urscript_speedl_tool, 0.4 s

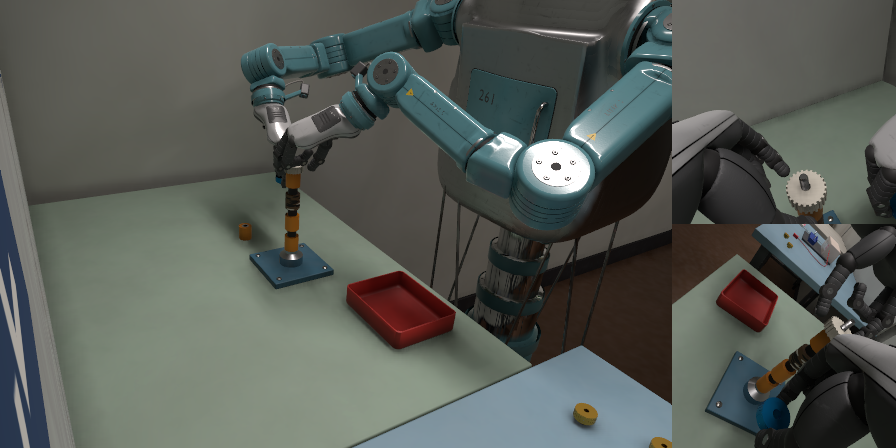R -83 370 976, 0 100 0, 31 0 -95, 14, tips 15 26 125, 15 65 125, 7 45 62. L -48 308 868, -26 87 43, 86 0 51, 28, tips 15 -17 124, 15 -77 126, 6 -43 74. Base. Camera 514, 3 43 90, 100 -6 0

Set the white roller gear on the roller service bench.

speedl(in_tool([0.001, -0.024, 0.220, 0.00, 0.00, 0.24]), a=5) # right
rq_move(255) # right
set_thumb([0.000, 0.000, 0.000]) # right
set_index([0.000, 0.000, 0.000]) # right
set_middle([0.000, 0.000, 0.000]) # right
speedl(in_tool([0.023, 0.001, 0.012, 0.00, 0.00, 0.00]), a=5) # left
rq_move(208) # left
set_thumb([0.000, -0.007, -0.001]) # left
set_index([0.002, 0.009, -0.001]) # left
set_middle([0.000, 0.000, 0.000]) # left
set_base([0.000, 0.000, 0.000])
